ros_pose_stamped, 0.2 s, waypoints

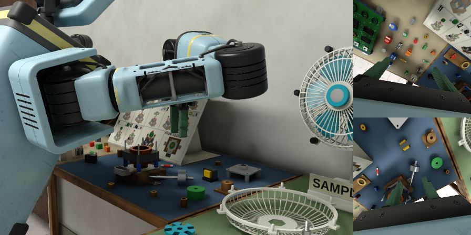R 411 -188 151, 0 -1 -100, -34 -94 1, 51. L 402 333 171, 0 0 -100, 35 -94 0, 110. Base. Camera -301 -998 371, 65 74 -17, 76 -65 1
right_pose: {position: {x: 0.4114, y: -0.1877, z: 0.1508}, orientation: {x: 0.985, y: -0.172, z: 0.001, w: 0.003}}
right_gripper: {position: 0.0506}
left_pose: {position: {x: 0.4020, y: 0.3330, z: 0.1709}, orientation: {x: -0.984, y: -0.176, z: 0.000, w: 0.002}}
left_gripper: {position: 0.1100}
base: {forward: 0.0000, left: 0.0000, turn_left: 0.000}

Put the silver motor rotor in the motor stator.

right_pose: {position: {x: 0.4129, y: -0.2023, z: 0.0839}, orientation: {x: 0.926, y: -0.377, z: 0.001, w: -0.001}}
right_gripper: {position: 0.0580}
left_pose: {position: {x: 0.4015, y: 0.3328, z: 0.1711}, orientation: {x: -0.985, y: -0.173, z: 0.000, w: 0.000}}
base: {forward: -0.0001, left: 0.0002, turn_left: 0.000}
